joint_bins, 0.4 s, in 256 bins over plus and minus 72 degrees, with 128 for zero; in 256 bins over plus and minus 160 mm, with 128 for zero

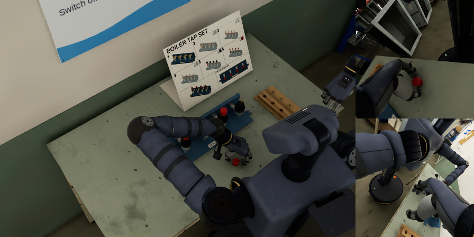R joints 147 96 -108 125 -32 109 124, 230 -330 1092, 0 0 -100, -34 94 0, 53, tips 15 13 124, 24 81 125, 6 81 125, -10 40 66, -22 39 60. L joints 100 21 -121 117 118 -32 -52, 312 -22 821, 0 0 -100, 54 84 0, 38, tips 15 -21 124, 24 -73 126, 7 -74 125, -10 -40 66, -22 -39 60. Torso joints 622. Base. Camera -253 512 2139, 53 -25 -81, -43 -90 0

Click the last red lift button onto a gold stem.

128 128 128 128 128 128 128 142 128 128 128 128 128 128 128 128 128 128 128 128 128 128 128 128 128 128 128 128 128 128 76 128 124 128 128 133 128 128 132 128 128 128 128 128 128 128 128 128 128 128
